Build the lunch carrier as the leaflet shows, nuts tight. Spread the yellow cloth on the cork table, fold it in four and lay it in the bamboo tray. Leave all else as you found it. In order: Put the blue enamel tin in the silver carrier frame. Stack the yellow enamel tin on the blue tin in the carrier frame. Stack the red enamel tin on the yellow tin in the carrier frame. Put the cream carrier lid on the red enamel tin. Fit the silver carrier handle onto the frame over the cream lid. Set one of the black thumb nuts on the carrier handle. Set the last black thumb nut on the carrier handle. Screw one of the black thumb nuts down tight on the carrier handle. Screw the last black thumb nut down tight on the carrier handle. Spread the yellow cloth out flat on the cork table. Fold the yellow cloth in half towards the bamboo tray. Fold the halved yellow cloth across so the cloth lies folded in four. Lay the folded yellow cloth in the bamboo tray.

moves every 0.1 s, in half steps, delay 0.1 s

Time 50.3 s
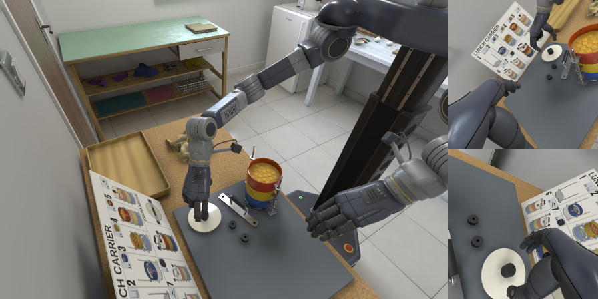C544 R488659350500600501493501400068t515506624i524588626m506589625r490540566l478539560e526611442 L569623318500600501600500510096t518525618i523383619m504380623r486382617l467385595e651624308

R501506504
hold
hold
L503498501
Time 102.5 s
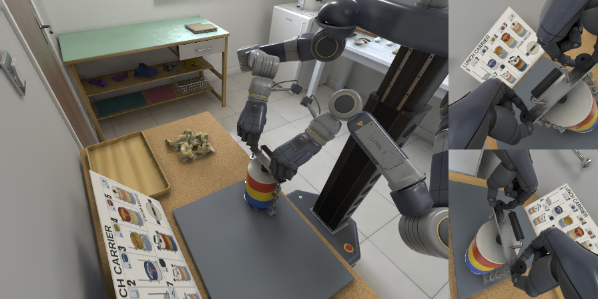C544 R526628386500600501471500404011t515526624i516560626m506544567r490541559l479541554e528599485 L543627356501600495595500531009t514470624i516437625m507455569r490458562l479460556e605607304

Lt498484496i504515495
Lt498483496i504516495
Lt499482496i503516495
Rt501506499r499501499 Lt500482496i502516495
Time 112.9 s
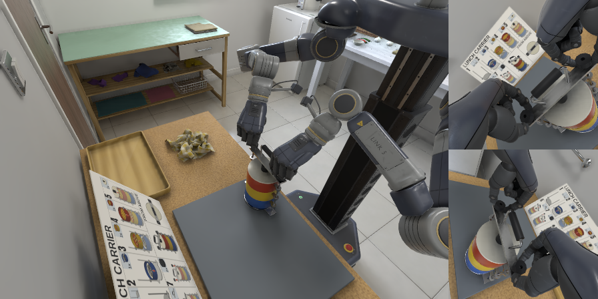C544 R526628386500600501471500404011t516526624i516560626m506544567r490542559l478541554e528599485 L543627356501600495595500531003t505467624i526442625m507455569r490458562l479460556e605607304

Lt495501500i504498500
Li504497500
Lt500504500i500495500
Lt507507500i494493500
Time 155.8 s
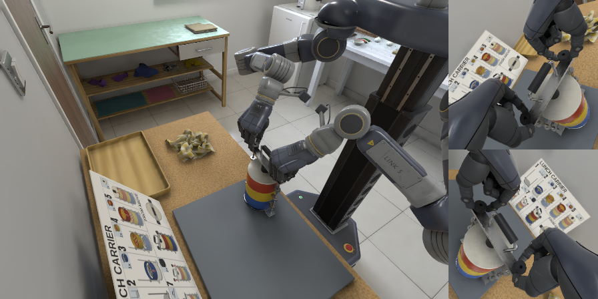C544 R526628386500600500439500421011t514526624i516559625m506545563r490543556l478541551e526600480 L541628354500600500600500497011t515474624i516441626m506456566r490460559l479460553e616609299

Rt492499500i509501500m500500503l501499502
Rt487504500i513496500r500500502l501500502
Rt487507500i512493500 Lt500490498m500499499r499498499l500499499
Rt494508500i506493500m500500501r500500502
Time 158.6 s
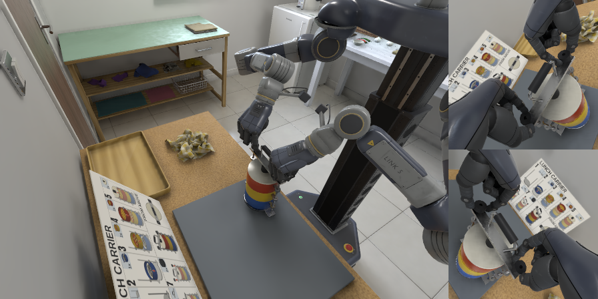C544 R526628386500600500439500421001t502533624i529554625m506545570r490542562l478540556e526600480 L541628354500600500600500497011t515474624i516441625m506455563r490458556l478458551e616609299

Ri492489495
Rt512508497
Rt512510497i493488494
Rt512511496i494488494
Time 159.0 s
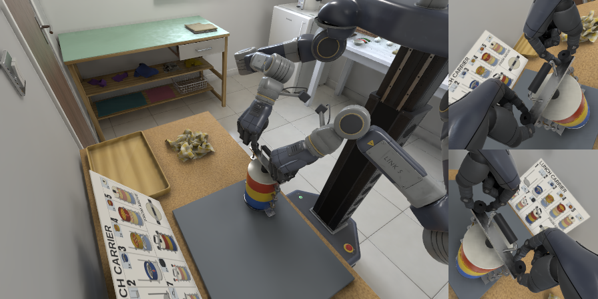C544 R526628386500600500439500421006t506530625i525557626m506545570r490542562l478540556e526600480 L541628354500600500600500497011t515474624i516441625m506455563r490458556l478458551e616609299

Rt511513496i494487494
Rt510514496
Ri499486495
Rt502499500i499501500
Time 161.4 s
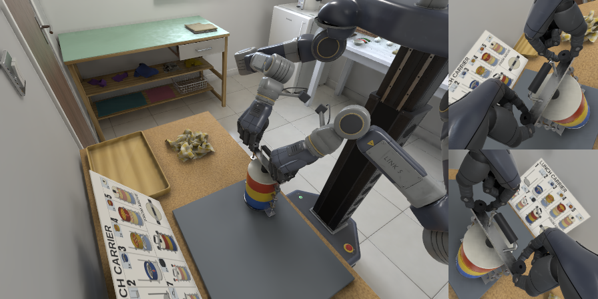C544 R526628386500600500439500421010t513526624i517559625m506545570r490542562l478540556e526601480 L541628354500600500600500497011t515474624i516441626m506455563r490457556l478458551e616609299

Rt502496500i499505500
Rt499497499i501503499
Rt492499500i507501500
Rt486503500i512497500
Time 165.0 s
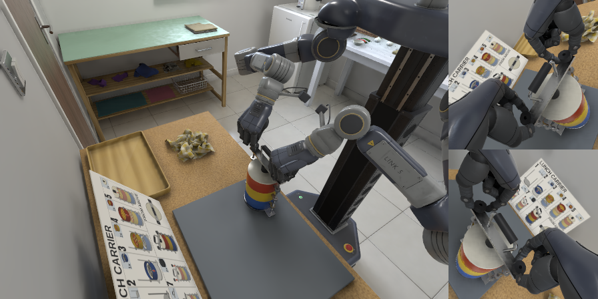C544 R526628386500600500439500421008t509528624i522558626m506545570r490542562l478540556e526600480 L541628354500600500600500497011t515474624i516441626m506455563r490457556l478458551e616609299

Rt509514496i498486495
Rt503499500i498500500
Rt502496500i499503500
Rt501495500i499504500
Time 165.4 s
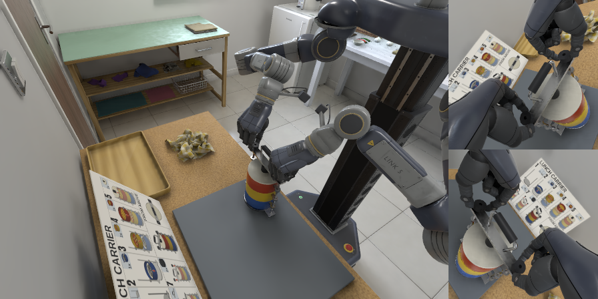C544 R526628386500600500439500421011t515526625i516560626m506545570r490542562l478540556e526600480 L541628354500600500600500497011t515474624i516441626m506455563r490457556l478458551e616609299

Rt497497499i502503499
Rt490500500i508501500
Rt485504500i513496500
Rt486507500i513493500
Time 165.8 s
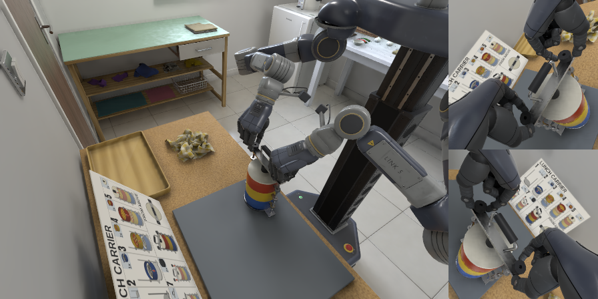C544 R526628386500600500439500421016t512522624i518563625m506545570r490542562l478540556e526600480 L541628354500600500600500497011t515474624i516441626m506455563r490457556l478458551e616609299

Rt493509499i507492499
Rt503511499i499490498
Rt510513499i493487496
Rt511512499i492486496
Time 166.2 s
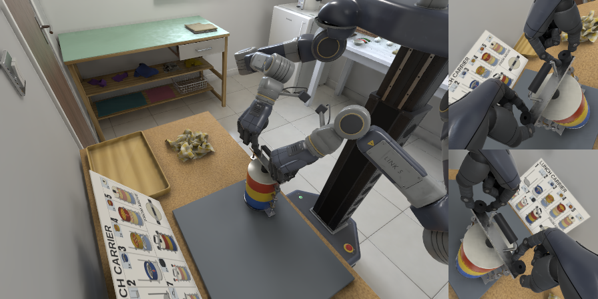C544 R526628386500600500439500421003t501531624i530555625m506545570r490542562l478540556e526600480 L541628354500600500600500497011t515474624i516441626m506455563r490457556l478458551e616609299

Rt511507500i493489496
Rt511507499
Rt512507498i493490494
Rt512509497
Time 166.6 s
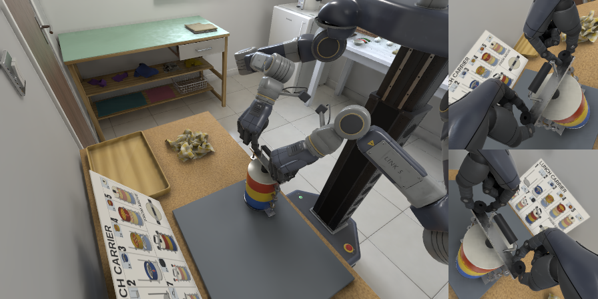C544 R526628386500600500439500421002t504532625i527554626m506545570r490542562l478540556e526600480 L541628354500600500600500497011t515474624i516441626m506455563r490457556l478458551e616609299

Rt512510497i493489494
Rt512511497
Rt512513496i495487495
Ri498487495
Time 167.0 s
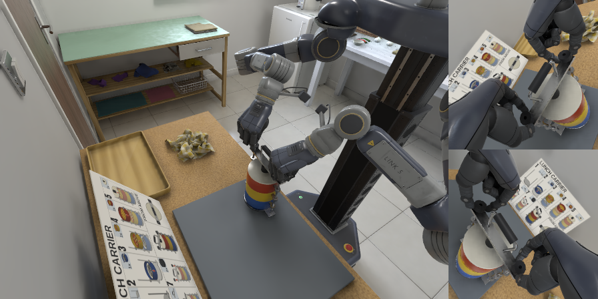C544 R526628386500600500439500421008t509528624i520558625m506545570r490542562l478540556e526600480 L541628354500600500600500497011t515474624i516441626m506455563r490457556l478458551e616609299

Lt501490497
Rt503498500i498502500
Rt502495500i498505500
Rt500496500i499505500
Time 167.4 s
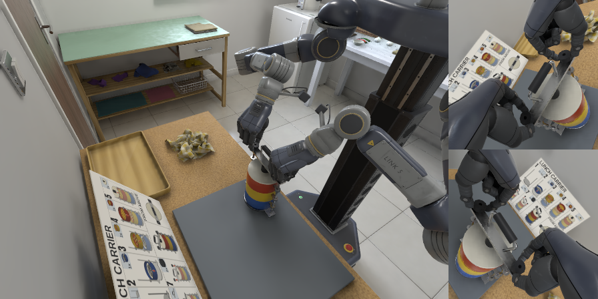C544 R526628386500600500439500421011t514526625i516559625m506545570r490542562l478540556e526600480 L541628354500600500600500497011t516474624i516441626m506455563r490457556l478458551e616609299

Rt494498500i506502500
Rt488503500i512498500
Rt485507500i514494500
Rt489508499i509492499
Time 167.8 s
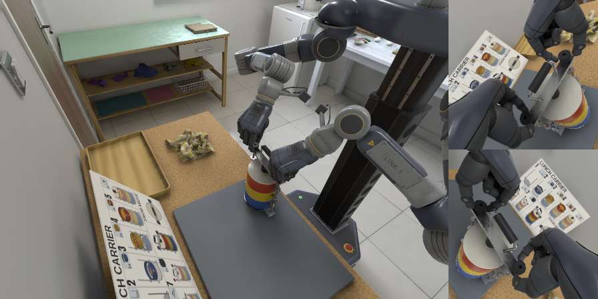C544 R526628386500600500439500421016t510522625i521563626m506545570r490542562l478540556e526600480 L541628354500600500600500497011t516474624i516441626m506455563r490457556l478458551e616609299

Rt498510499i501491498
Rt507512499i494488497
Rt511513499i492486496
Rt512507500i494489497
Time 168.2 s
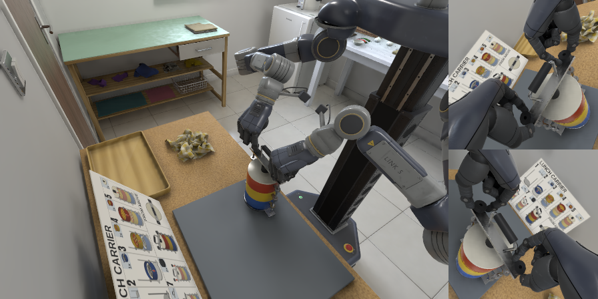C544 R526628386500600500439500421003t501532624i529555625m506545570r490542562l478540556e526600480 L541628354500600500600500497011t516474624i516441626m506455563r490457556l478458551e616609299

Rt512507499
Ri494490495
Rt512509497i493489494
Rt513510497i493489494
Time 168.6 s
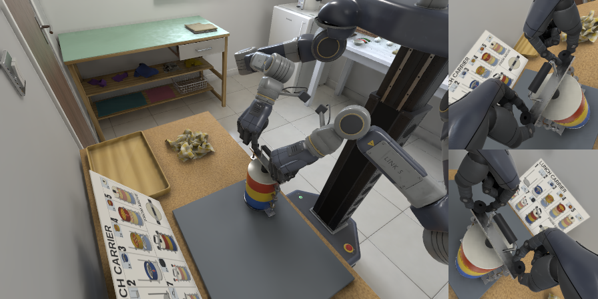C544 R526628386500600500439500421003t504531624i527555626m506545570r490542562l478540556e526600480 L541628354500600500600500497011t516474624i516441626m506455563r490457556l478458551e616609299

Ri494488494
Rt513512496i495488494
Rt511513496
Rt510514496i499487495
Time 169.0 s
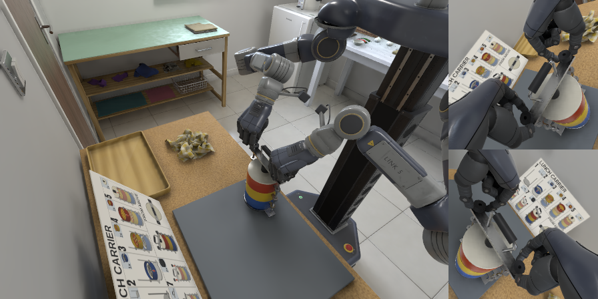C544 R526628386500600500439500421009t510528624i519558625m506545570r490542562l478540556e526600480 L541628354500600500600500497011t516474624i516441626m506455563r490457556l478458551e616609299

Rt504499500i499501500
Rt503496500i499504500
Rt502495500i499505500
Rt497497500i503503500
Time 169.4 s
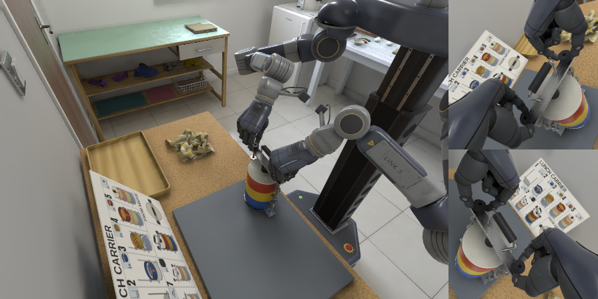C544 R526628386500600501439500421011t515526624i516560625m506545570r490542562l478540556e526600480 L541628354500600500600500497011t516474624i516441626m506455563r490457556l478458551e616609299

Rt489501500i509500500
Rt485505500i514495500
Rt487507500i512493500
Rt495509499i505491499
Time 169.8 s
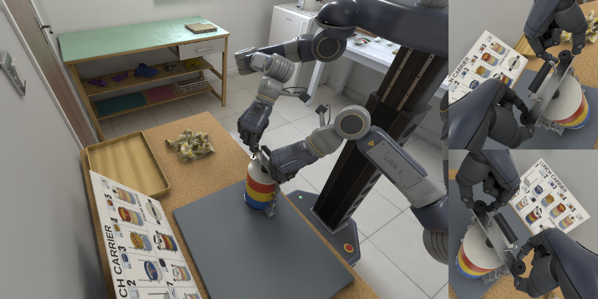C544 R526628386500600500439500421015t506524624i524562625m506545570r490542562l478540556e526600480 L541628354500600500600500497011t516474624i516441626m506455563r490457556l478458551e616609299

Rt504511499i497489497
Rt510513499i492486496
Rt512508500
Ri493489496
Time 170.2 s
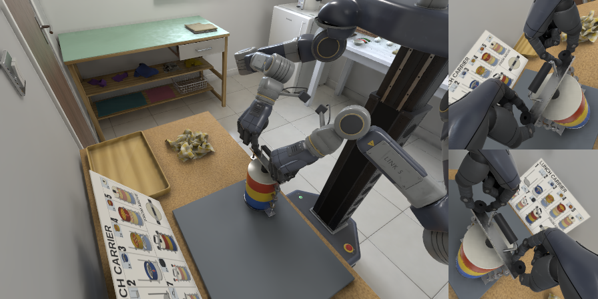C544 R526628386500600500439500421001t502533624i529554625m506545570r490542562l478540556e526600480 L541628354500600500600500497011t516474624i516441626m506455563r490457556l478458551e616609299

Rt511507499i493489495
Rt512508498i493489494
Rt512509497i493488494
Rt512510497i493488494
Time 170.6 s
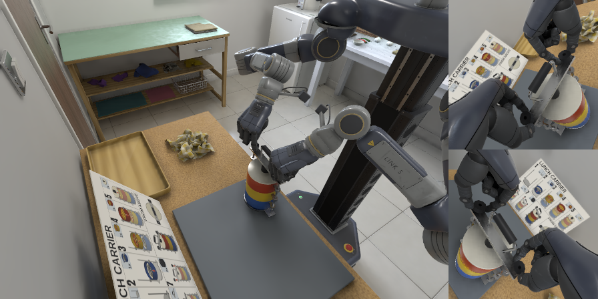C544 R526628386500600500439500421004t505531625i527556626m506545570r490542562l478540556e526600480 L541628354500600500600500497011t516474624i516441626m506455563r490457556l478458551e616609299

Rt512511496
Rt512513496i496487494
Ri498486495
Rt504499500i497500500
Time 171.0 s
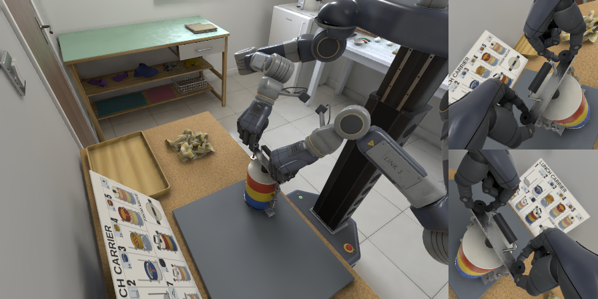C544 R526628386500600500439500421010t512527624i518559625m506545570r490542562l478540556e526600480 L541628354500600500600500497011t516474624i516441626m506455563r490457556l478458551e616609299

Rt502497500i499503500
Rt501495500i499504500
Rt499496500i501503500
Rt492499500i507501500
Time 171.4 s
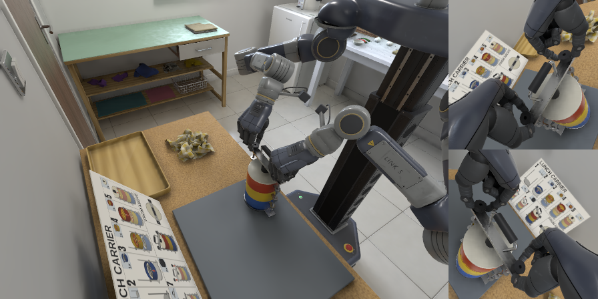C544 R526628386500600500439500421014t516524624i515562625m506545570r490542562l478540556e526600480 L541628354500600500600500497011t516474624i516441626m506455563r490457556l478458551e616609299

Rt487504500i513497500
Rt485507500i514494500
Rt491508499i508493499
Rt500510499i500490498
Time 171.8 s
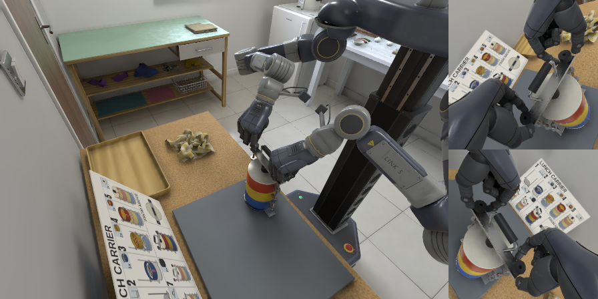C544 R526628386500600500439500421012t504525625i527560626m506545570r490542562l478540556e526600480 L541628354500600500600500497011t516474624i516441626m506455563r490457556l478458551e616609299

Rt508513499i493487496
Rt511513498i492486495
Rt511507500i493489496
Ri494490496
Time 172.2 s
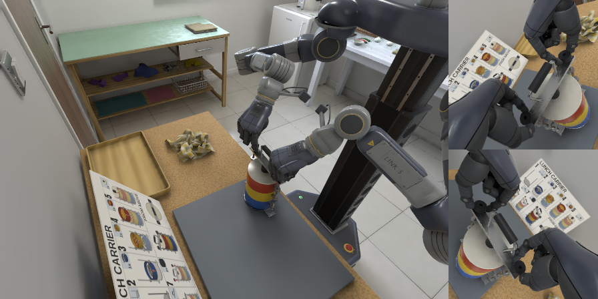C544 R526628386500600500439500421001t503533624i528554625m506545570r490542562l478540556e526600480 L541628354500600500600500497011t516474624i516441626m506455563r490457556l478458551e616609299

Rt511507499
Rt511508498
Rt511509498i495489495
Ri494489495
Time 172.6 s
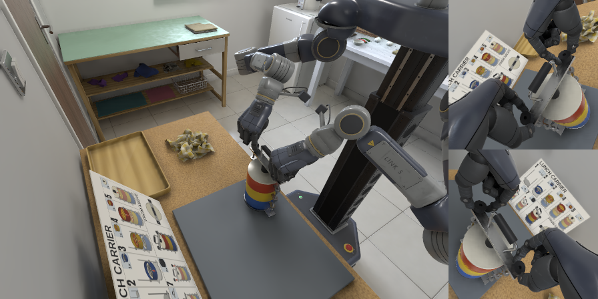C544 R526628386500600500439500421004t505531625i526555626m506545570r490542562l478540556e526600480 L541628354500600500600500497011t516474624i516441626m506455563r490457556l478458551e616609299

Rt511510497
hold
Rt510512497i497488495
Rt500498499i499502499
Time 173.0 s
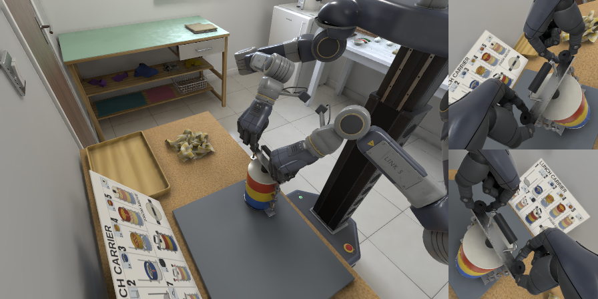C544 R526628386500600500439500421008t509528624i522558626m506545570r490542562l478540556e526600480 L541628354500600500600500497011t516474624i516441626m506455563r490457556l478458551e616609299

Rt498496499i501505499
Rt497496500i503504500
Rt496499500i505501500
Rt494502500i507498500
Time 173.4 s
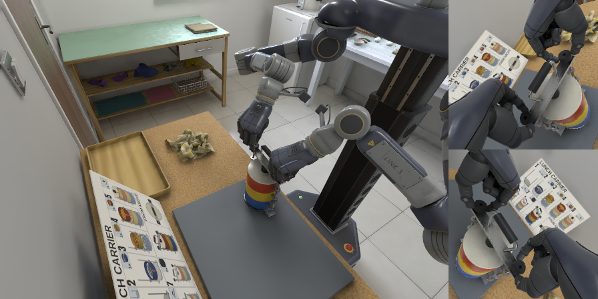C544 R526628386500600500439500421013t509525624i521561625m506545570r490542562l478540556e526600480 L541628354500600500600500497011t516474624i516441626m506455563r490457556l478458551e616609299

Rt492505500i508495500
Rt494506500i505494500
Rt499508500i500492499
Rt506511500i494489497
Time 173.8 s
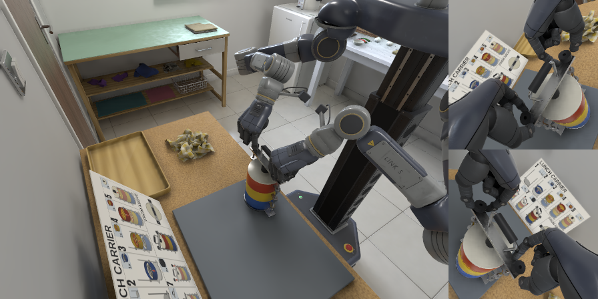C544 R526628386500600500439500421009t500527624i531558625m506545570r490542562l478540556e526600480 L541628354500600500600500497011t516474624i516441626m506455563r490457556l478458551e616609299

Rt511513499i492486496
Rt512507500i493489496
hold
hold
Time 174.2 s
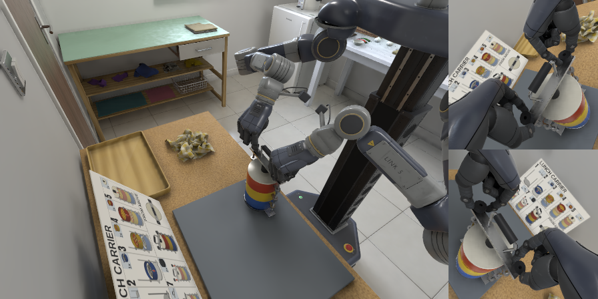C544 R526628386500600500439500421001t503533624i529554626m506545570r490542562l478540556e526600480 L541628354500600500600500497011t516474624i516441626m506455563r490457556l478458551e616609299

hold
Rt509508499
Ri494489495
hold
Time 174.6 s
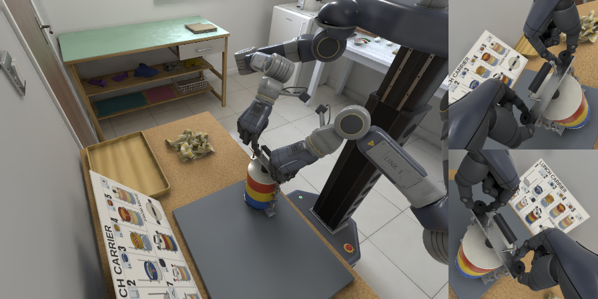C544 R526628386500600500439500421003t505531625i528555626m506545570r490542562l478540556e526600480 L541628354500600500600500497011t516474624i516441626m506455563r490457556l478458551e616609299

hold
Rt509509498i496489495
Rt506512497i496488495
Rt502506498i499494497
